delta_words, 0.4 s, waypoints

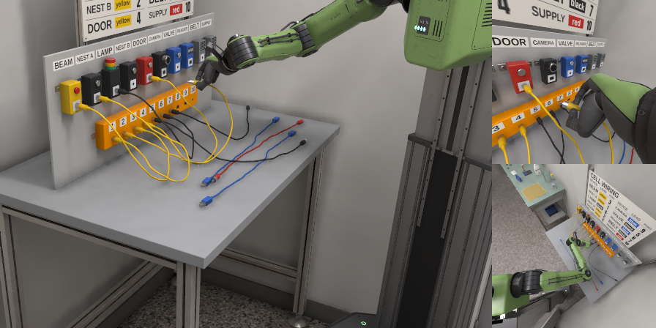R -112 479 1637, -52 84 12, -10 -20 98, 1, tips 20 36 105, 19 59 108, 6 45 62, -10 43 55. Base. Camera 676, 2 40 92, 100 -6 0

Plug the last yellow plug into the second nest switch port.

R left 1 near 2 tipaway 0 close 1t501508497i501492496m500500500r500499500 B500500459
